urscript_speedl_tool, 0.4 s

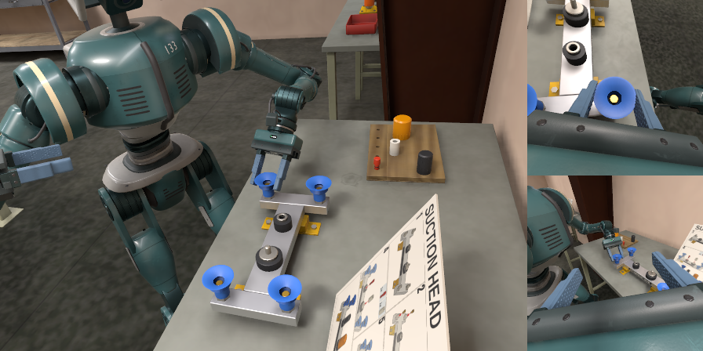R -384 313 567, 81 18 55, 58 -20 -79, 110. L -67 555 771, -37 70 -62, -84 4 54, 55. Base. Camera 1500, -7 57 82, 99 13 0

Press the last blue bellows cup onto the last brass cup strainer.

speedl(in_tool([0.000, 0.000, 0.000, 0.00, 0.00, 0.00]), a=5) # right
rq_move(0) # right
speedl(in_tool([0.011, 0.000, -0.010, 0.00, 0.00, 0.00]), a=5) # left
rq_move(152) # left
set_base([0.000, 0.000, 0.000])
